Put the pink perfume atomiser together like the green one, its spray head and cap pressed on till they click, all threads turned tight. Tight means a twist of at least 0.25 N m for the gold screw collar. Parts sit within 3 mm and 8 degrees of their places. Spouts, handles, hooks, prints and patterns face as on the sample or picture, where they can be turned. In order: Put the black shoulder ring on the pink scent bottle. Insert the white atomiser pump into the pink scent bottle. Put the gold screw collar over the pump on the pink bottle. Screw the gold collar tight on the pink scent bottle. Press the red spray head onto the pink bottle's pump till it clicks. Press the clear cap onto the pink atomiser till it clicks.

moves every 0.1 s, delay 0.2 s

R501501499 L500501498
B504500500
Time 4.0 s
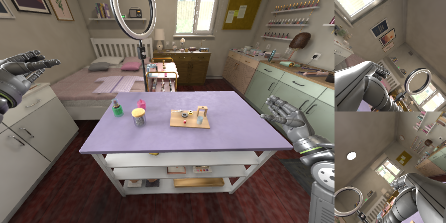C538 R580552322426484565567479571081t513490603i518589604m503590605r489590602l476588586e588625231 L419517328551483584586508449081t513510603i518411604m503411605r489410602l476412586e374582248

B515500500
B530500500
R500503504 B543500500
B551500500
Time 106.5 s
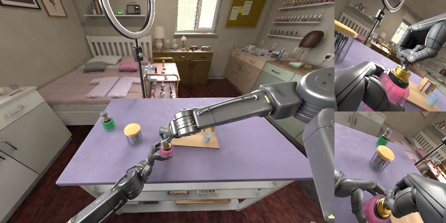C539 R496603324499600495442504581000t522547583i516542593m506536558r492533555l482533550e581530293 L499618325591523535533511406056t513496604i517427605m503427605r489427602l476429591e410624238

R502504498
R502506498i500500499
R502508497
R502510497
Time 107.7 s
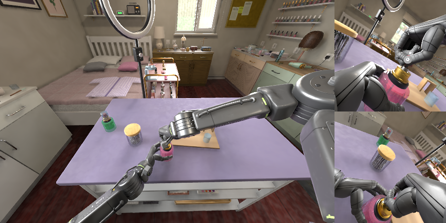C539 R496605324499600495442504581000t522548583i517539591m505538554r492534554l482533549e581532294 L499618325591523535533511406056t512496604i517427605m503427605r489427602l476429591e411624238

R502500497m500499500r500500498l500500498
R502500497r500500498l500500498
Rr500500498
Rr500500498l500501498
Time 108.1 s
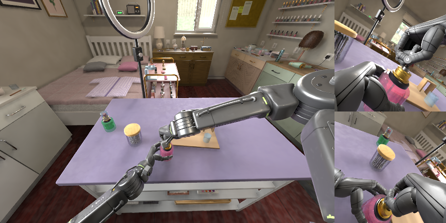C539 R496605324500600494442504581000t522549583i517538591m505538553r492533551l483533546e581531294 L499618325591523535533511406056t512496604i517427605m503427605r489427602l476429591e410624238

Rr500501498
hold
Rl500501499
R502502496t492488508i499504501m500499503r500501501l500500501
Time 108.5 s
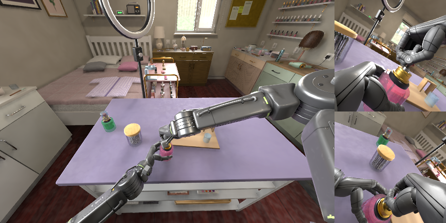C539 R496604324499600494442504581000t522549583i517539591m505538553r492534549l482534544e581531293 L499618325591523535533511406056t512496604i517427605m503427605r489427602l476429591e410624238

R502502495m500499506r500500504l500500503
R502502495m500499507r500500505l500499505
R502502495i500501499m500500507r500499505
R502503495l500499503
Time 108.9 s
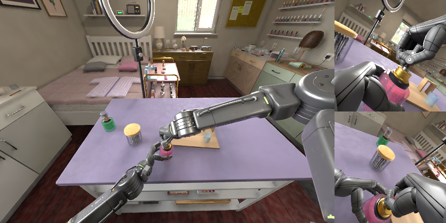C539 R496604324499600494442504581000t522548583i516540592m505537553r492535549l482534544e581531293 L499618325591523535533511406056t512496604i517427605m503427605r489427602l476429591e410624238

Rm500500506
Rt494492506i501497497
Rt494495505i501494495m500500504
Rm500500503r500501499l501501499
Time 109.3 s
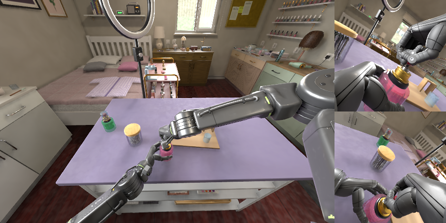C539 R497604323499600495442504581000t521547584i516543593m506537557r492533554l482533549e581531293 L499618325591523535533511406056t512496604i517427605m503427605r489427602l476429591e410624238

Rt494493505i501496496
Rt493490507i500499498
Rm499500505r500500501l500500501
Rt494492506i501496497m499500504r499500500l500499500 Lt504464493i501517499m501509498l499503501
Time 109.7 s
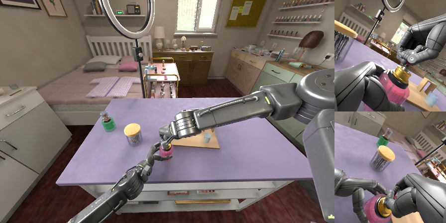C539 R497604323499600495442504581000t521547583i516543593m506536557r492534554l482533549e581531293 L499618325591523535533511406056t512496604i517427605m503427605r489427602l476429591e410624238

Rm500501502r500500498l500500499
Rt494491506i501498497m500501502r500500498
Rt493490507i500499498m500500504r500499500l500500499 Ll500505501
Rm500500505r500500502l500500501
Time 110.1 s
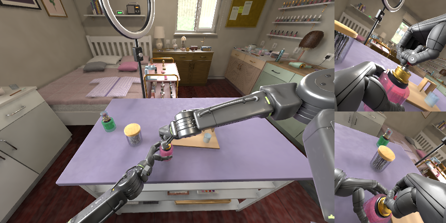C539 R497604323499600495442504581000t521547584i516543593m505536557r492534554l482533549e581531293 L499618325591523535533511406056t512496604i518427605m503427605r489427602l476429592e410624238

Rt494491507i501498498
Rt494494506i501495496
R502504496t495497504i502491493m500500503r500500499 Ll500503500
R502504495t496499502i503489491m500500502r500500498l500500499
R502503494t495495504i502493494l500500498
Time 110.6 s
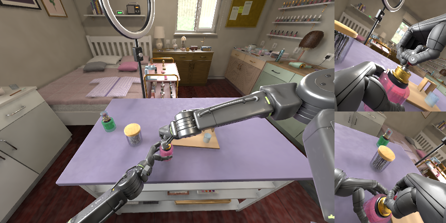C539 R497604323499600495442504581000t521547583i516544594m506536557r492534554l482533549e581531293 L499618325591523535533511406056t512496604i518427605m503427605r489427602l476430592e410624238

R502503494t494493506i501496496l500500499
Rt494494505i501494495
Rt495498503i502490492
Rt496499502i503488491m500500501r500500499l500500499
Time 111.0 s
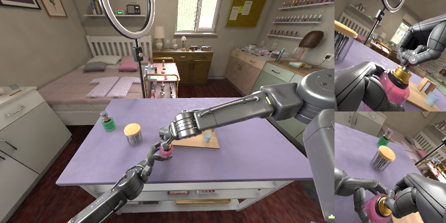C539 R497604322499600495442504582000t521547583i516544593m506536557r492534552l482533547e581531293 L499618325591523535533511406056t512496604i518428605m504428605r489427602l476429591e410624238

Rt495498503i502489492
Rt495495505i502493494 Lt506463493m500508499l500504501
Rt494493506i501495496m499500500r500501498l501501499
R502503496m500500498r500500498l501501498
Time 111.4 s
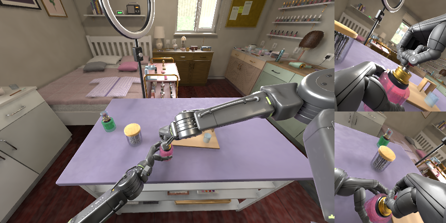C539 R497604322499600495442504582000t521547583i516543593m506537556r492534552l482533547e581531293 L499618324591523535533511406056t512496604i518428605m504428605r490427602l476429591e410624238

R502502496m500500498r500500498
R502501496m500500498r500501498l500500498
R501500497t495497504i502492493m500500501r499501500l500499500
R501500497t495498503i502490492m500499502l500500501
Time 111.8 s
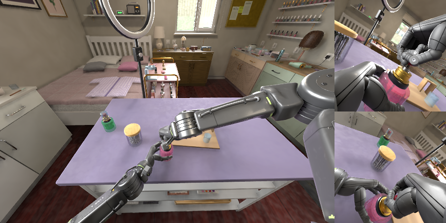C539 R497604322499600494442504581000t521547583i516544594m506537554r492534550l482534545e581531293 L499618324591523535533511406056t512496604i518428605m503428605r490427602l476429592e410624238

R501500497m500499503r500500502
R501500497t495496504i502492493l500500501
Rt495497504i502490492m500500502
Rt495498504m500500501r500500499
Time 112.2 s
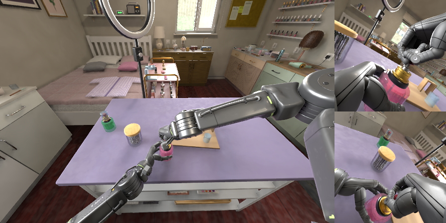C539 R497603322499600494442504581000t521547583i516543593m505537555r492535550l482534545e582530293 L499618325591523535533511406056t513496604i518428605m503428605r489427602l476430592e410624238

Rt495497504i502491493m500500498r500500498l500501498
Rt494494506i501494496
Rt494492507i501497497m500500498r500500498
Rt495491506i501498497m500500501r499500500
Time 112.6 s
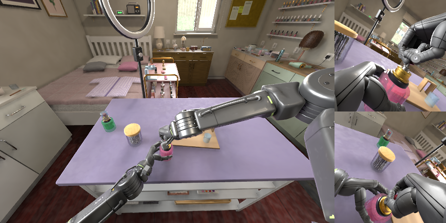C539 R497603322499600494442504582000t521547583i516543593m506537555r492535550l482534545e582530293 L499618325591523535533511406056t513496604i518428605m503428605r489427602l476430592e410624238

Rt494489508i500500498r500500501l500499501
R501502497t494480509i499510499r500500503l500500501
R501503497t494470508i498519498m500500506r500499503l501498503
Rt493469507i498520498m500500504l501499505
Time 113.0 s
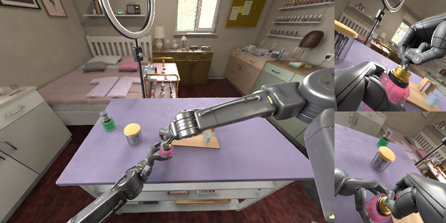C539 R497603322499600494442504581000t520545584i515545594m506537555r492535549l482534544e582530293 L499618325591523535533511406056t514496604i518428605m503428605r489427602l476430592e410624238

Rt497480501i499515498m500500505r500500502
Ri499506499r500500502l500500503
Rm499500504
Rm499500505r500500502
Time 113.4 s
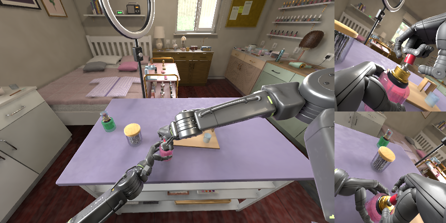C539 R497603322499600495442504582025t513514591i513566592m506537558r492534553l482533549e582530293 L499618325591523535533511406056t513496604i518428605m503428605r489427602l476430592e410624238

Rm499500506
Rm500501506
Rm500501507r500499501 Lt503463493i499517499l502503500
Rm500501507
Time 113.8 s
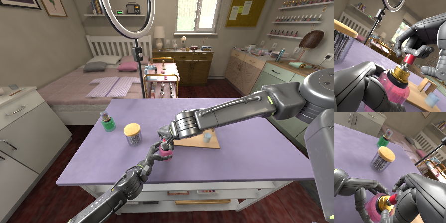C539 R497603322499600495442504582026t513512591i513567591m505536560r492534555l482533550e582530293 L499618325591522535533511406056t514496604i517427605m503427605r489427602l476430592e410624238

Rm500502507
Rm500502507
Rm500503507
hold
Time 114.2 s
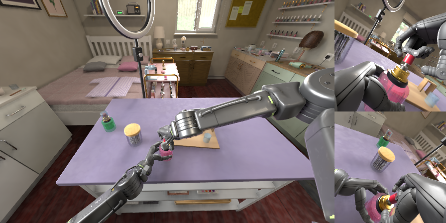C539 R497602322499600495442504582026t513512591i513567591m505535562r492533556l482533550e582530293 L499618325591522535533510406056t514495604i516427605m503427605r489427602l476430592e410624238

hold
R501505497
R501506497m500503506 Lt501464493i501518498r501505499
R501507496
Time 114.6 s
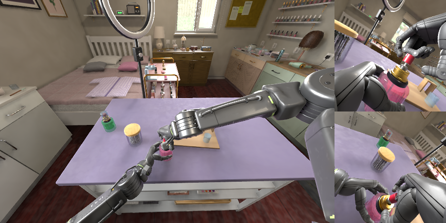C539 R497602322499600495442504582026t513512591i513567591m505536562r492533556l482533550e582530293 L499618325591522535533510406056t514495604i516427605m503427605r489427602l476430592e410624238

R502508496m499503505
R502508496
R502509496
Ll501505501
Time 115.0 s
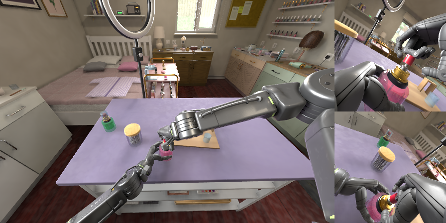C539 R497603321499600495442503582027t513512591i513567591m505536562r492533556l482533550e582530293 L499618325591523535533510406056t512495604i516427605m503427605r489427602l476429592e410624238

Rm500502507
hold
hold
R501509497502500501500
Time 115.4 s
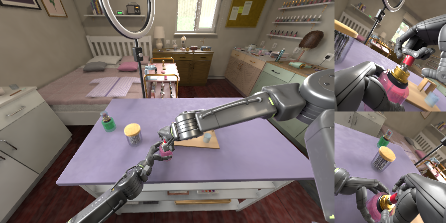C539 R497603321499600495442503582027t513512591i513567591m505537561r492533556l482533550e582531293 L499618325591523535533510406056t512495604i516427605m503427605r489427602l476430592e410624238

R501511497505500502500e498510505
R502512497507500503500m500502508e499512505
R501513497507500503500
R501514497
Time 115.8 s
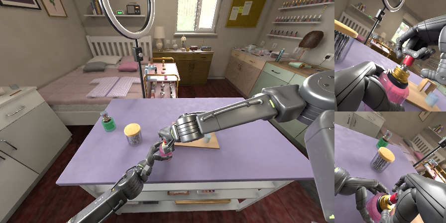C539 R497603321497600500442499582027t513512591i513567591m505536561r492533556l482533550e582531293 L499618325591523535533511406056t512495604i516427605m503427605r489427602l476430592e410624238

R501514497502500501500
R501514497
Rm499502508
hold
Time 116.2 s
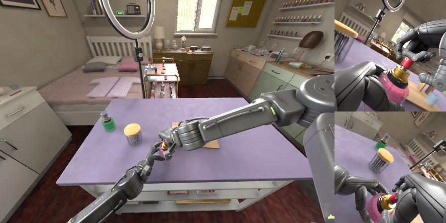C539 R497605321495600506442492581027t513512591i513567591m506536561r492533556l482533550e584534293 L499618325591523535533510406056t512495604i516427605m503427605r489427602l476430592e410624238

R501510498498500500500
hold
hold
R501507498t500497500i500503500
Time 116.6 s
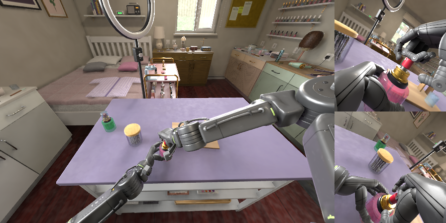C538 R497605321495600507442492581027t513512591i513567591m505536561r492533556l482533550e584534294 L499618325591523535533510406056t512495604i516427605m503427605r489427602l476430592e410624238

R501504498m500502509 L501501498
R501500498
R501496498m500502508 L501502498t503465493r500505500l501504501
R501491498499499500500
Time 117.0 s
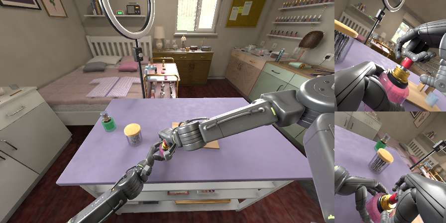C539 R497605321495600506442492581030t513510591i513569591m505536563r492533556l482533550e584534293 L499618325591523535533510406056t512495604i516427605m503427605r489427602l476430592e410624238

R504488500499497500500m499502504
R516490505499495499500m499500500 Ll500502500
R531495511499493499500m500498495e522494485
R545503517499492499500m501498495e529499481
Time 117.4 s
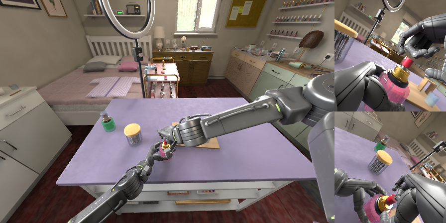C539 R498601321495600505441493580032t513509591i513570591m505538570r492533556l482533550e585532292 L499619325591523535533511406056t514495604i517427605m503427605r489427602l476430592e410624238

R554509520499492499500m501499495e533504479
R558513522499492499500e534515480 Lt500465493l500504501
R559514524499492498500m500501498e533524482
R560515524499492498500e529528484
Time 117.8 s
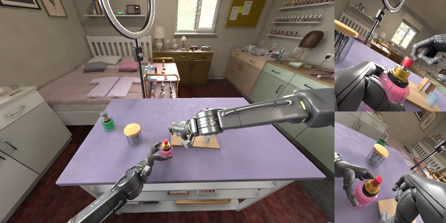C539 R512602328496600503434495575031t513509591i513570591m505536564r492533556l482533550e595531285 L499618325591523535533511406056t514495604i517427605m503427605r489427602l476430592e410624238

R560515523499492498500 Lr501505500l500502500
R559514523500492498500
R558515522500492498500
R554515521500492498500 Ll500504501
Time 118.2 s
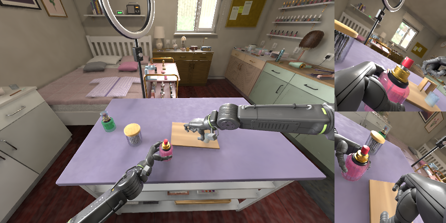C539 R532606336497600501427497568031t513509591i513570591m505537562r492533556l482533550e608539276 L499618325591523535533511406056t513495604i517427605m503427605r489427602l476430592e410624238

R548517518500492498500
R534517512500493498500
R519517506500495498500
R508512501500497499500 Ll500503500
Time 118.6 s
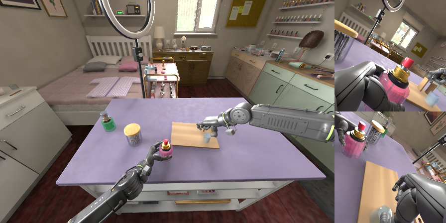C539 R549611344498600500421499561031t513509591i513570591m505537562r492533556l482533550e614546271 L499618325591523535533511406056t513495604i517427605m503427605r489427602l476430592e410624238

hold
hold
hold
hold
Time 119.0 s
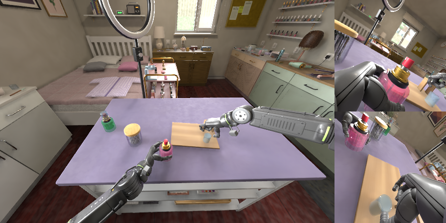C539 R553615345499600500419499559031t513509591i513570591m505537562r492533556l482533550e614549271 L499618325591523535533511406056t513495604i517427605m503427605r489427602l476429592e410624238

R500504498500500499500
R500508498
R500512498
R500512498
hold
R501505497
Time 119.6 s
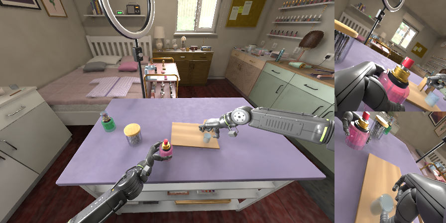C539 R552617345500600500419500558031t513509591i513570591m505537562r492533556l482533550e614550272 L499618325591523535533511406056t513495604i517427605m503427605r489427602l476429592e410624238

Re490500513
hold
hold
hold
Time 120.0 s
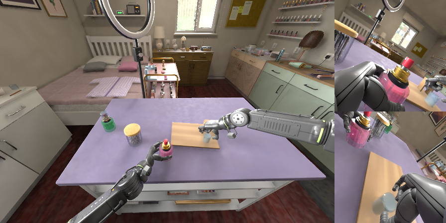C539 R552619345500600500419500558031t513509591i513570591m505537562r492533556l482533550e614551272 L499618325591523535533511406056t513495604i517427605m503427605r489427602l476429592e410624238

Lt499465493m501509499l500504501
Rt500505499i500495500
hold
Rt500505500i500495500
Rt500504500i500495500
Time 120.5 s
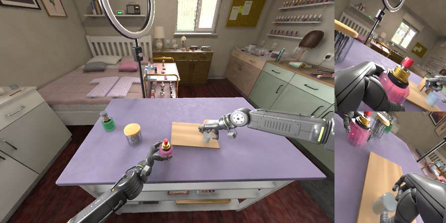C539 R552619345500600500419500558030t513510591i513569591m505537562r492533556l482533550e613550272 L499618325591523535533511406056t513495604i517427605m503427605r489427602l476429592e410624238

Ri500495500
Ri501495500
Ri501496499
Rt501512497i502488495m500500497r500500498l500500498
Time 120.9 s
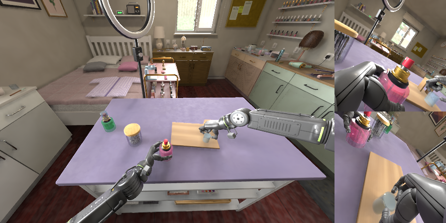C539 R552619345500600500419500558022t513515590i514563592m505537562r492533556l482533550e613550272 L499618325591523535533511406056t513495604i517427605m503427605r489427602l476430592e410624238

Rt502521493i503481490
Rt503522492i504480489r500500497l501500498 Li501517499l500503500
Rt503524491i505478489m500500497l501501498
Rr500500498
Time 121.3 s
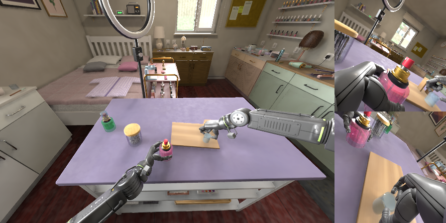C539 R552619345500600500419500558020t513516590i514561591m505537560r492533554l482533549e613550272 L499618325591523535533511406056t513495604i517427605m503427605r489427602l476430592e410624238

Rt502524490m500500497r500500498l500500498
Ri505477488m500500497r500500498l500500498 Ll499504501
hold
R501502498m500500498r500500498l500500498
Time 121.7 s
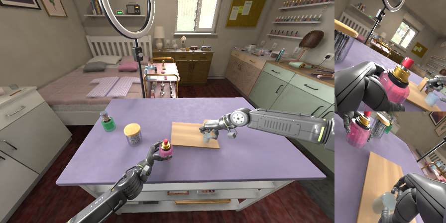C539 R552618345500600500419500558020t514516591i514561592m505537557r492533552l482534546e613550272 L499618325591523535533510406056t513495604i518427605m504427605r489427602l477429592e410624238

hold
Rm500501498r500501498l500501498
hold
hold
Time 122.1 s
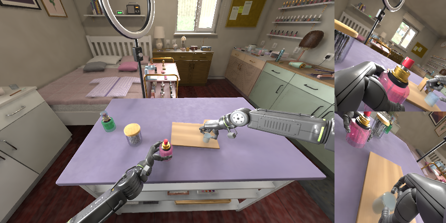C539 R552619345500600500419500558020t514517591i514561592m505537554r492534549l482534544e613550272 L499618325591523535533510406056t513495604i518427605m504427605r489427602l476429592e410624238

hold
Rr500501499
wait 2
R500496497
R498490496
R488480494t501524490i505477487r499501499 Ll501503500
R476473490
R462469485500499499500
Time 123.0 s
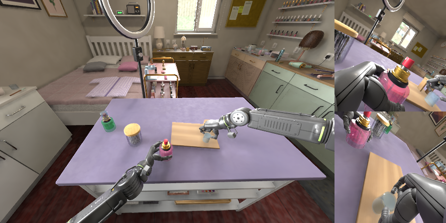C539 R552617345500600500419500558020t514517591i514561592m505538553r492535547l482535543e613549272 L499618325591523535533510406056t513495604i518427605m504427605r489427602l476429592e410624238

R453469482e477477522 Lt500465493l499504501
R448470481500499500500e472475525
R446471480
R445470480
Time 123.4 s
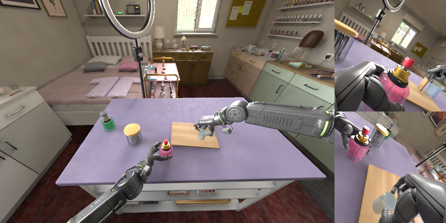C539 R541608342501600500419501558020t514517591i514561592m505538553r491536547l482535543e611543274 L499618325591523535533510406056t513495604i518427605m504427605r490427602l477429592e410624238

R446470480
R446470480e462476524
R447472480e459476523
R449474480500499500500e459478521
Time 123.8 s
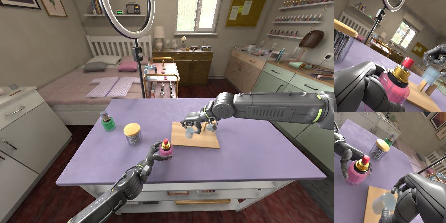C539 R523597336501600500418501558020t514517591i514561592m505538553r491536547l482535543e603533279 L499618325591523535533510406056t513495604i518427605m504427605r490427602l476429592e410624238

R454479482e461484519
R467490487
R481502491
R493507495
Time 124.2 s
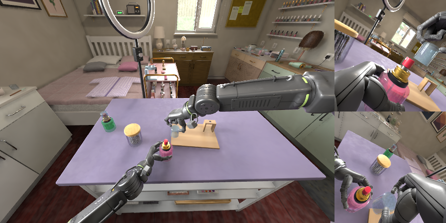C539 R505588330501600500418501557020t514517591i514561592m505538553r491536547l482535543e591524284 L499619325591523535533510406056t513495604i518427605m504427605r490427602l476429592e410624238

hold
hold
hold
hold
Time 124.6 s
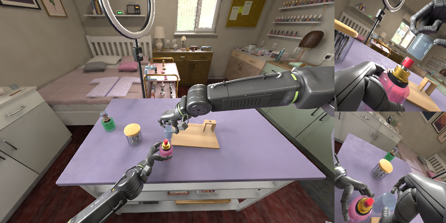C539 R500589329501600500418501557020t514517591i514561592m505538553r491536547l482535543e587523286 L499619325591523535533510406056t513495604i518427605m504427605r490427602l476429592e410624238

R499501494499500500500
R497501491 Ll501503500
R494501487498500500500
R493502486498500500500
R495507488 Li499518499l500504501
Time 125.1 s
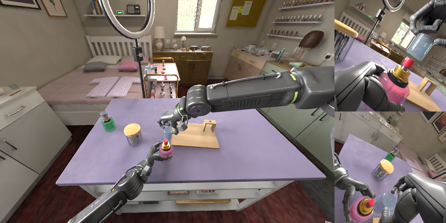C539 R499589327501600499418501557020t514517591i514561592m505538553r491536547l482535543e587523286 L499619325591523535533510406056t513495604i518427605m504427605r490427602l477429592e410624238

R497512491
R500517495
R500518497
R501516497e491510510
